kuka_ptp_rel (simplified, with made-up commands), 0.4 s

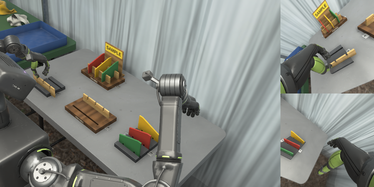R joints 117 67 -71 98 -93 100 -150, 445 -362 294, 0 0 -100, 100 0 0, 96, tips 15 -12 123, 21 106 124, 4 106 125, -13 107 122, -28 104 102. L joints 94 91 -82 116 80 -65 24, 430 410 90, 4 0 -100, -100 6 -4, 23, tips 15 -28 124, 23 -65 125, 6 -66 125, -10 -40 66, -21 -39 59. Torso joints 243. Base. Camera -253 -701 945, 65 47 -60, 64 -76 11

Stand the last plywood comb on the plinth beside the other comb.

L: PTP_REL {A1 -0.33, A2 0.15, A3 -0.24, A4 -0.05, A5 -0.17, A6 0.55, A7 -0.12}
L: GRIP(22.6)
